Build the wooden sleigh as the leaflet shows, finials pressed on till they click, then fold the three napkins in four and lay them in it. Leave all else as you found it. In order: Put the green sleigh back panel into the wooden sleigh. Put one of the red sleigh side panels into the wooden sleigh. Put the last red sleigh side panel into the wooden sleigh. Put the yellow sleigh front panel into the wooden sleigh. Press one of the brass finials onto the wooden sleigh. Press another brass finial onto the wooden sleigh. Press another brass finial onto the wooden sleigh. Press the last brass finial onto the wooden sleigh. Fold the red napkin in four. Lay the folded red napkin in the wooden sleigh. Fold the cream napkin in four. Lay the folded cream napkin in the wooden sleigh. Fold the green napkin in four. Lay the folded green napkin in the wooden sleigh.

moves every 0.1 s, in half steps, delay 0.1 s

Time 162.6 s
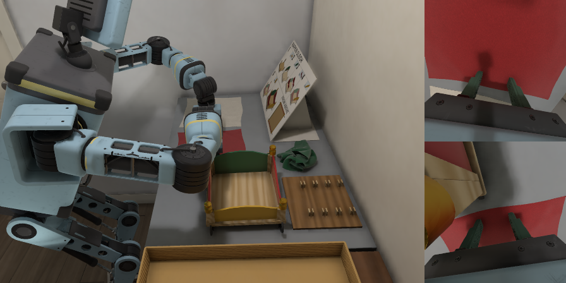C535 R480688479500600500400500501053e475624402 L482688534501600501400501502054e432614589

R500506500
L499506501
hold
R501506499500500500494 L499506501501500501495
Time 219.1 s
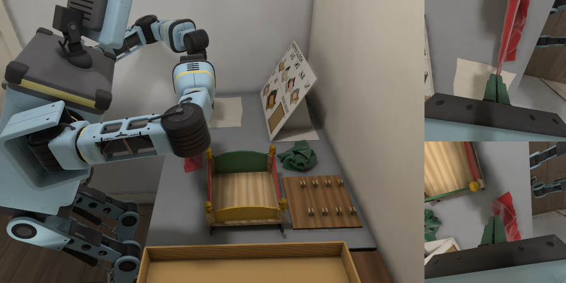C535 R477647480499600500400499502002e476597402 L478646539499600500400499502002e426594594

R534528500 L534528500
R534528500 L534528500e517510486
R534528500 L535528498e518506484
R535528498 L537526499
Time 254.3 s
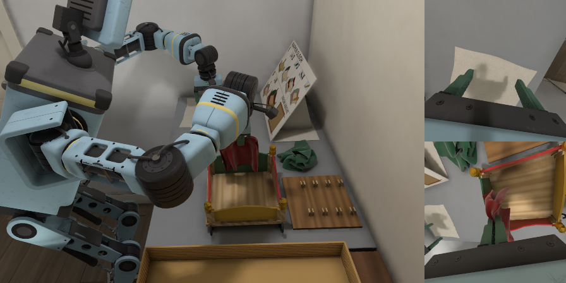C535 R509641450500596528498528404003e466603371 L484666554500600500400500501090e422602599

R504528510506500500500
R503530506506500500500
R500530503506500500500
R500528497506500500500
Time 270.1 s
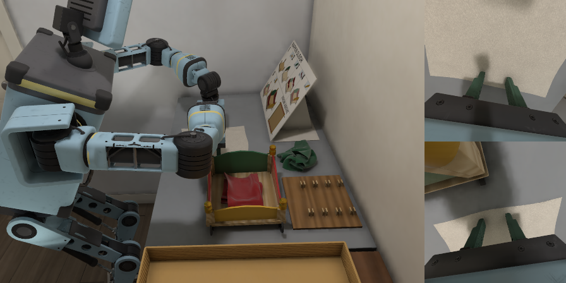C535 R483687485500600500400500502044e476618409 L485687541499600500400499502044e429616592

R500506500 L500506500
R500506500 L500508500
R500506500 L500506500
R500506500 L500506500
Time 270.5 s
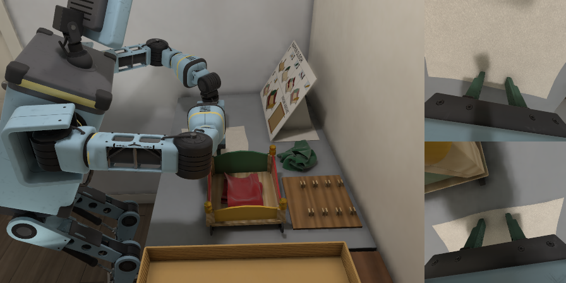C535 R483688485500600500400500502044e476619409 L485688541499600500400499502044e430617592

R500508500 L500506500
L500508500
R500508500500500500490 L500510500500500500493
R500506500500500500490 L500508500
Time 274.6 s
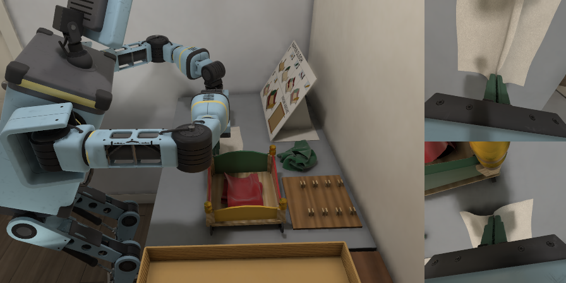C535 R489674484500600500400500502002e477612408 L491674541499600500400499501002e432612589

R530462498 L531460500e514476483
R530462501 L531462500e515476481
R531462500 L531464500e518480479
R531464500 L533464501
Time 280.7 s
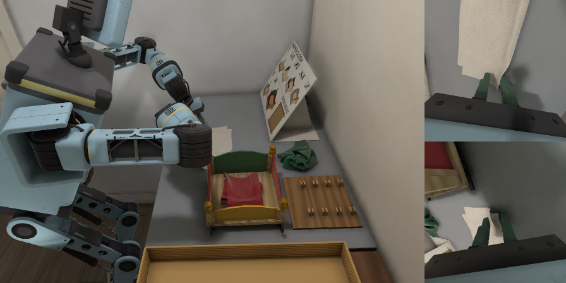C535 R473684483541591499409541501024e477615414 L475685540540591499409540501024e414618605

R497490500 L500494500
R494478500500500500504e501480501 L499488501500500503500
R494464506499494501500 L499480501502500507500
R494454511496488504506 L499474501502500510500
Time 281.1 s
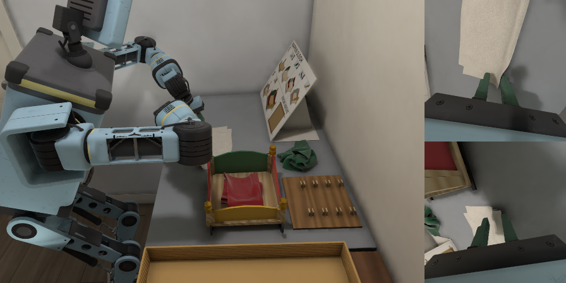C535 R472680484540592500408540499028e477611414 L474682540538592499408538501024e414617605

R500460520494478509500 L501472501500500511500
R507472527492470511504 L504470504500500511505
R512478528492468511500 L509470508500500511500e507472498
R510480527490466513505 L510472510500500511503
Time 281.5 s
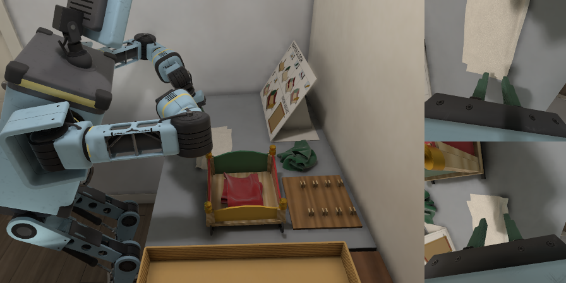C535 R473673489534594502408533479037e477606415 L475676541531595499405531502029e416612604

R510480527490466513500 L513474510500500511500
R512478528490466513504 L514474511500500511500
R512480528490466513500 L516476513500500511500
R510480527490466510505 L516476513500500511504
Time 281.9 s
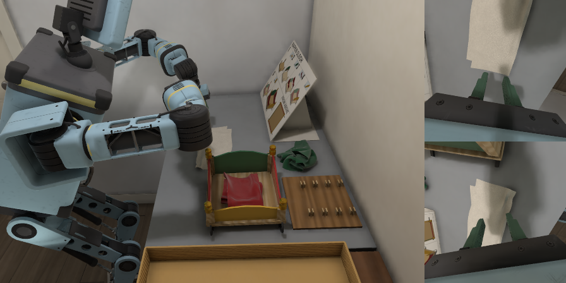C535 R475669495524597502414522454046e477603419 L478670543522597499403522502032e417609603

R512482525490466510500 L514476511500500511500
R513484524492466511505 L514474511502500510503
R512492522493466510500 L516476513502500510500
R512500520496464507505 L517476514502500510500
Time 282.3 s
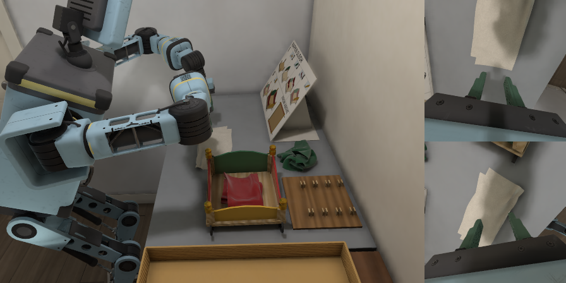C535 R478665500516599500427512433056e476602423 L481665546515599500401515502039e420606601

R513504521497464506500 L516476515500500508500
R513506521497464506505 L516476515500500508504
R512506520497464509500 L514478517500500508500
R512506520497464509505 L516480518500500506500
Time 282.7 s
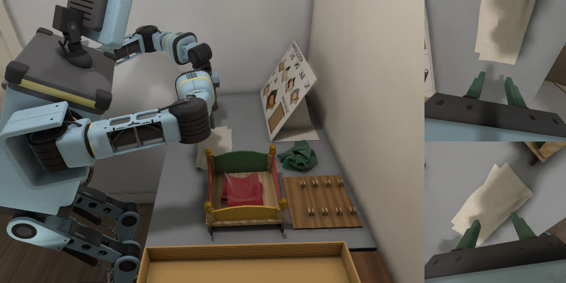C535 R480667504511599502447507415066e476604426 L485660549508600500400508502043e422604599

R512506520497464506500 L517480520500500506500
R512506520497464506505 L516480518500500506505
R512506520497464506500 L517480520501500504500
R513506518499464507504 L517480520501500504500
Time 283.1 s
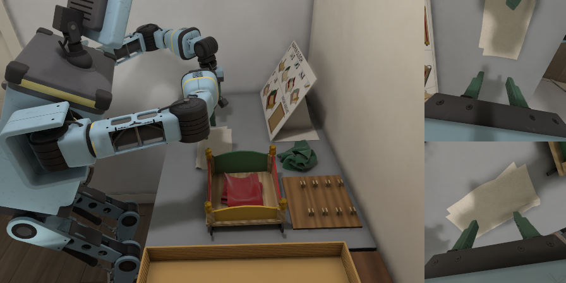C535 R483668508506600502472503404076e475606430 L488656553504600500400504502048e423602598

R512506517499466507500 L516482518500500506500
R512504517497468506500 L514484517
R509502514496474504500 L512486514500500503500
R506502508497482503500 L507490510500500503503
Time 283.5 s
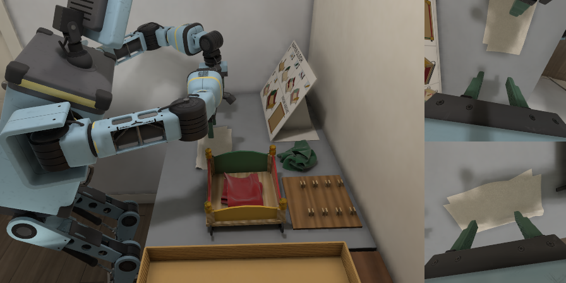C535 R485669512501600500495500400080e474608435 L491652557501600500400501502048e425601597

L504496504
R501500501500498500503
hold
hold
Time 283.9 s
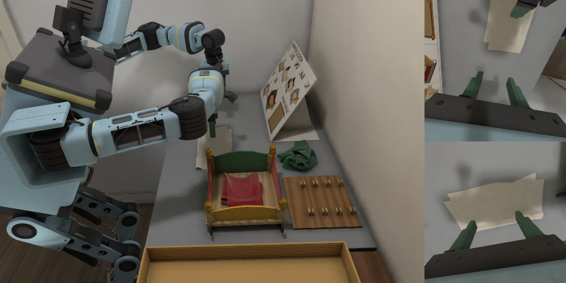C535 R486669512500600500498500400083e473608436 L492651557500600500400500502051e425601596

hold
hold
R500510500
R499522499
R499540499
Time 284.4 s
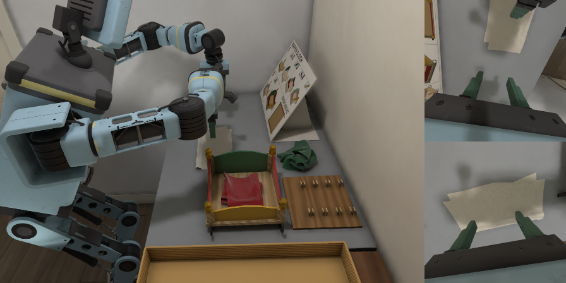C535 R486671512500600500498500400083e473609436 L492651557500600500400500502051e425601596

R500550497
R499554499
R500552500
R500542500
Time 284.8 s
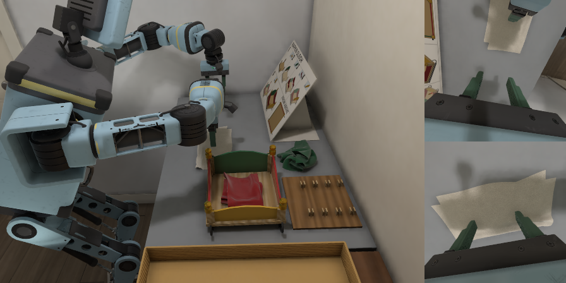C535 R485682512500600500498500400083e473615437 L492651557500600500400500502051e425601596

R500528500
R500514500
hold
hold
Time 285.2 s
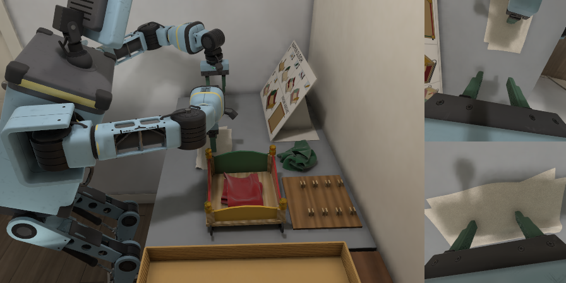C535 R485686512500600500498500400083e473617437 L492651557500600500400500502051e425601596

hold
R500500500
R500504500
R500508500
R500510500
R500508500
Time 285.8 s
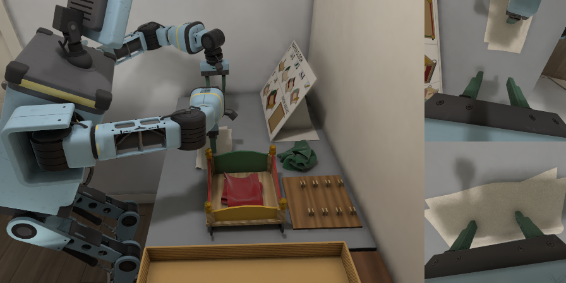C535 R485687512500600500498500400083e472618437 L492651557500600500400500502051e425601596

R500508500
R500508500
R500508500
R500510500
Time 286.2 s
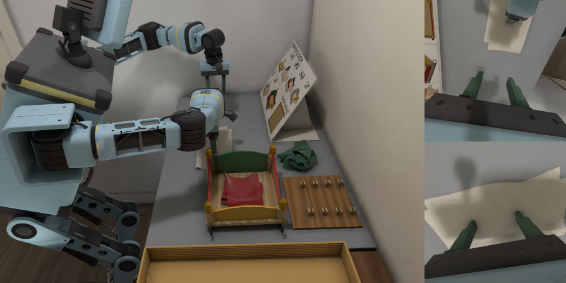C535 R486688512500600500498500400083e472619437 L491651557500600500400500502051e425601596

R500510500500500500497
R500508500500500500490
hold
hold
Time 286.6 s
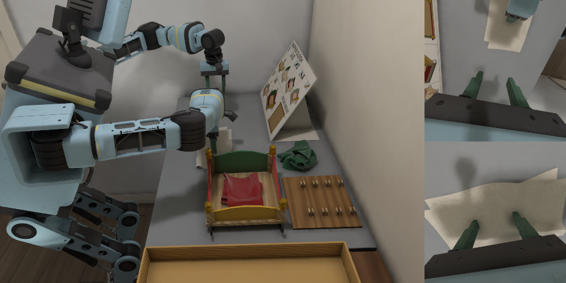C535 R486688512501600501498501400073e472619437 L491651557500600500400500502051e425601596

hold
R499508499499500501490
R499508499499500501490
hold
R500508497500500500503
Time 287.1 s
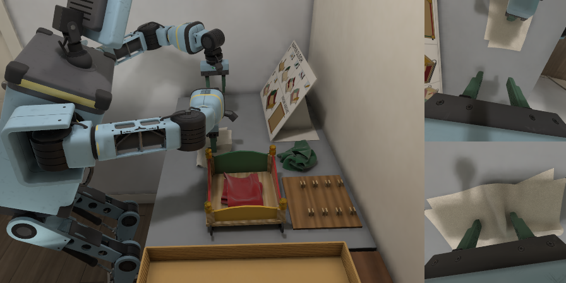C535 R486688512500600500498500400063e472619437 L491651557500600500400500502051e425601596

R500508497500500500492
R499508499499500501490
hold
hold
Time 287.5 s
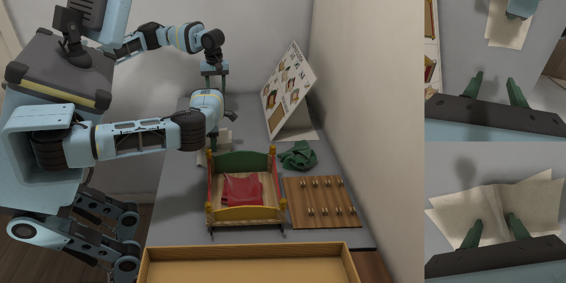C535 R485688512500600500498500400056e472619437 L491651557500600500400500502051e425601596

R499510499500500500490
R499508499500500500490
hold
R500508500500500500503
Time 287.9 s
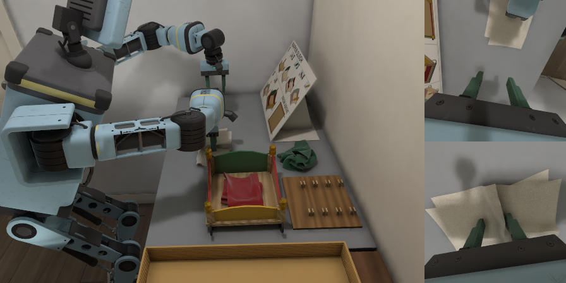C535 R485688512500600501498501400046e472619437 L491651557500600500400500502051e425601596

R500508500500500500493
R500508497499500501490
R500510497499500501490
hold
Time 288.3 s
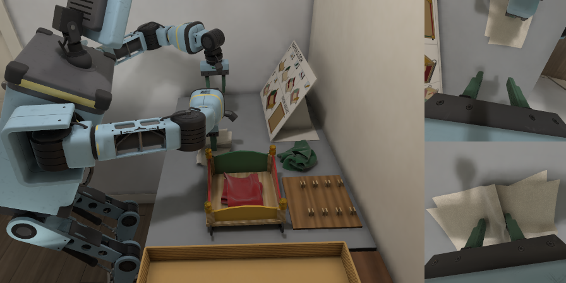C535 R485688512500600500498500400039e472619437 L491651557500600500400500502051e425601596

R499508499500500500490
R500508500500500500490
R500508500500500500490
R500508497499500501503
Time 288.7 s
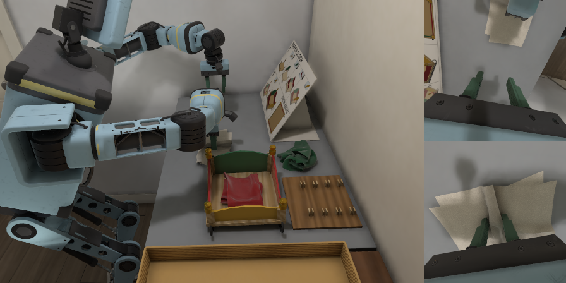C535 R485688512500600501498501400029e472619437 L491651557500600500400500502051e425601596

R500508497499500501493
R500510500500500500490
R500508500500500500490
hold
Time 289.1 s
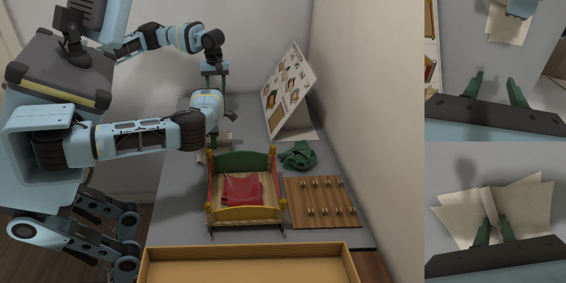C535 R486688512500600501498501400021e472619437 L491651557500600500400500502051e425601596

R500510497500500500492
hold
R499508499
hold
R499508499499500501494
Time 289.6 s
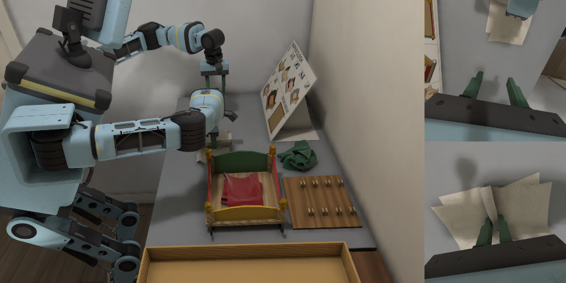C535 R486688512501600501498501400014e472619437 L491651557500600500400500502051e425601596

hold
hold
R500510497
R500510497500500500495
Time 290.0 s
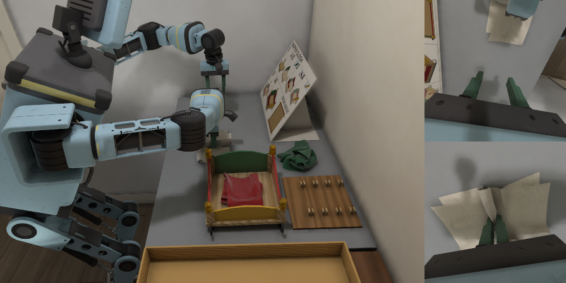C535 R486688512500600501499501400007e472619437 L491651557500600500400500502051e425601596

hold
R500508497
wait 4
R501498499
R500492497
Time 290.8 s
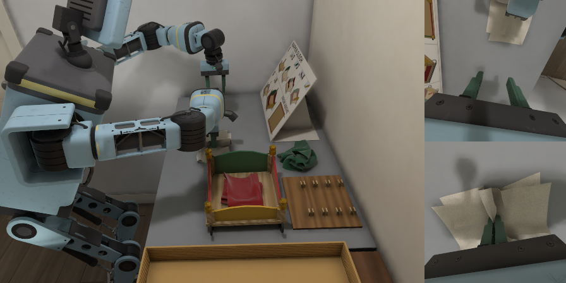C535 R486688512500600501499501400003e472619437 L491651557500600500400500502051e425601596

R501480499
R501468499499500501500
R501462499
R503460500
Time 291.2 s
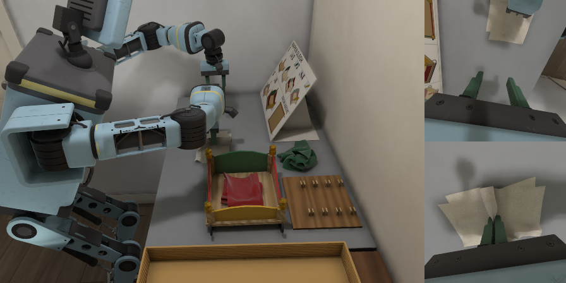C535 R486682512500600500499500400003e473616436 L492651557500600500400500502051e425601596

R503458500 L500500500
R503458500
R503460500499502501500
R503464500
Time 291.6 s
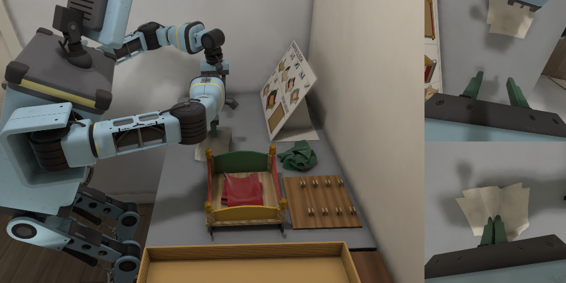C535 R486673512499600500498500400003e473611436 L492651557500600500400500502051e425601596

R500474500
R500480500
hold
hold
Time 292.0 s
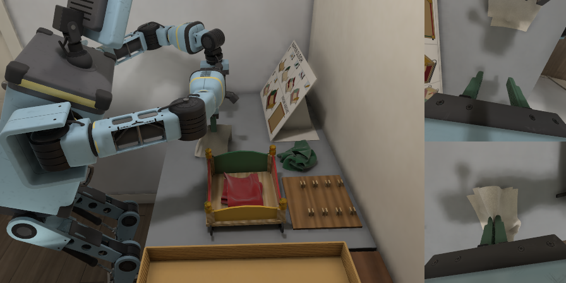C535 R487669512499600500498500400003e473609436 L492651557500600500400500502051e425601596

hold
R500500500
hold
R500498500
R503490500
R506478497
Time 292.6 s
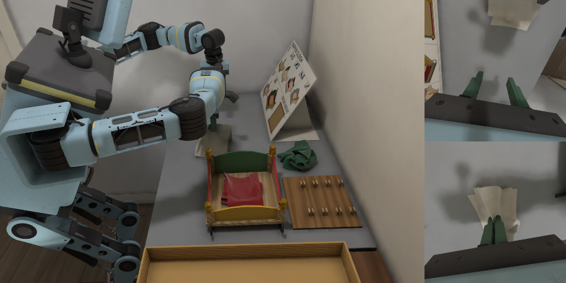C535 R487668512499600499498499400003e473608436 L492651557500600500400500502051e425601596

R510460496
R511448494501498499500
R511440494
R511438494
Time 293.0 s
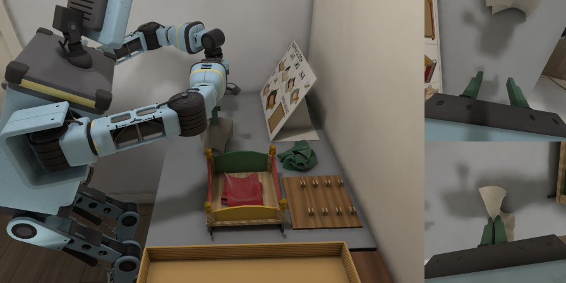C535 R489658511500600500499500400003e474603435 L492651557500600500400500502051e425601596

R515436490
R517438486
R518442476
R521444470
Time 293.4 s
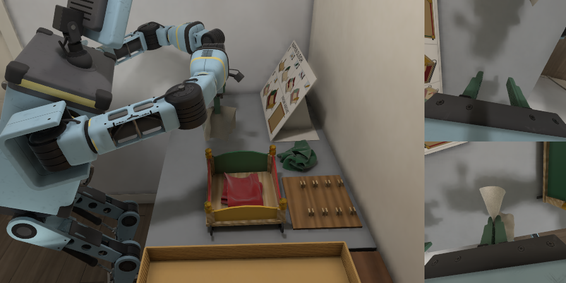C535 R492644508500600500499500400003e474596433 L492651557500600500400500502051e425601596

R522448466
R522450463
R522452463
R522452460
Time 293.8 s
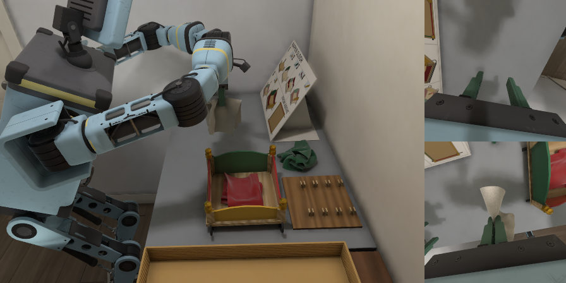C535 R497633500500600500499500400003e474591427 L492651557500600500400500502051e425601596

R522458457
R523462453
R523472447
R522480443
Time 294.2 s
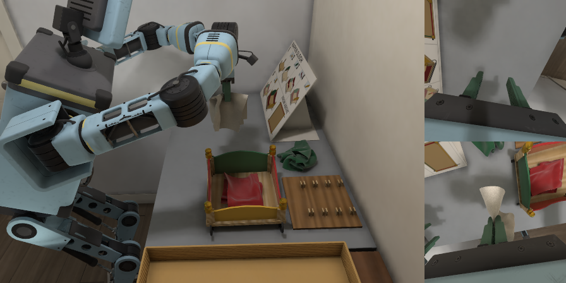C535 R502625490500600500499500400003e474588419 L492651557500600500400500502051e425601596

R523488439
R522492437
R519494438503500500500e499498443
R516496438e495500436
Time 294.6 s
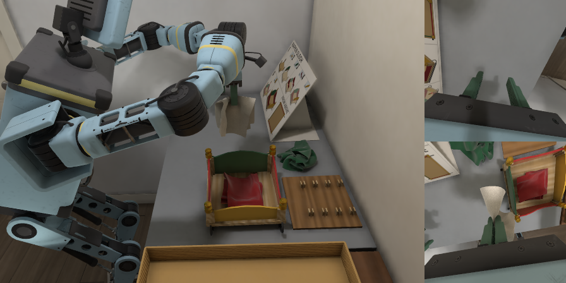C535 R507623477500600501499501400003e475587408 L492651557500600500400500502051e425601596

R512498439506500500500e493502435
R508504438510500501500
R505506438513500501500
R503508439514500500500
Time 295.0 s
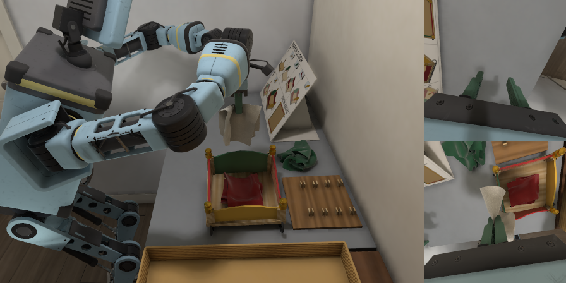C535 R509624463500600508499508400003e473589393 L492651557500600500400500502051e425601596

R503518442514500500500
R502530449516500501500
R502540460517500500500
R502544469517500500500
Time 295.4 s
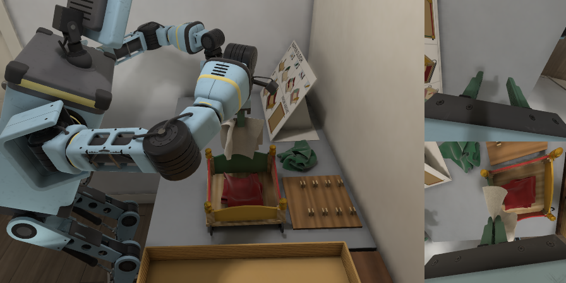C535 R509629452500598519499519402003e469596378 L492651557500600500400500502051e425601596

R500538477511500500500
R500526486508500500500
R500512494
hold
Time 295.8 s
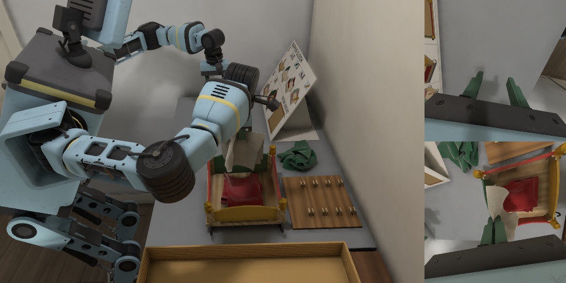C535 R509635449500597526499526403003e467601372 L492651557500600500400500502051e425601596

R500500500
hold
hold
hold
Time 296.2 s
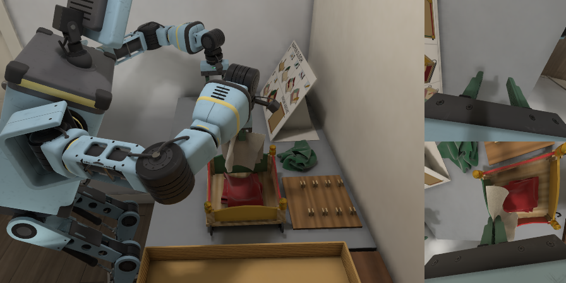C535 R509635449500597526499526403003e467601372 L492651557500600500400500502051e425601596

hold
hold
R500504503503500500500
R500510506508500500500
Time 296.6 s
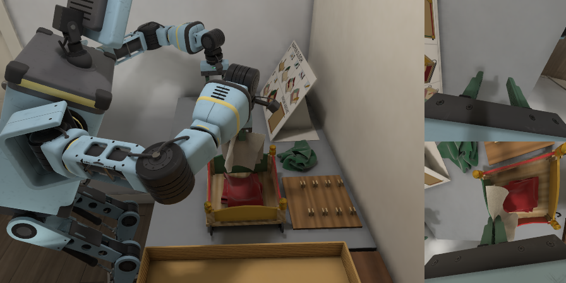C535 R509636449500596526499526404003e467601372 L492651557500600500400500502051e425601596

R500518508513502498500
R500524511517502500500
R500526511518500501500
R500526508517500500500
